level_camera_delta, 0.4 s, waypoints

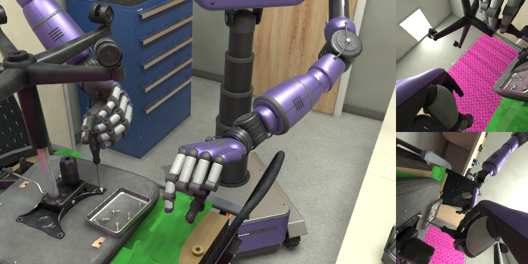R -283 685 1081, -22 21 -95, 97 -5 -23, 26, tips 26 56 218, 37 107 219, 7 108 219, -21 102 213, -48 106 191. L -24 759 866, -33 66 -68, 53 72 44, 45, tips 27 -33 218, 27 -132 220, 11 -76 130, -17 -70 116, -37 -68 104. Camera 1605, 1 52 86, 100 -2 0

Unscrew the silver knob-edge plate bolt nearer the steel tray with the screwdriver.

R507499500499542499485t503528492i498483495m500491496r500500500 L500500500t500500500i500500500m500500500r500499500l500500500
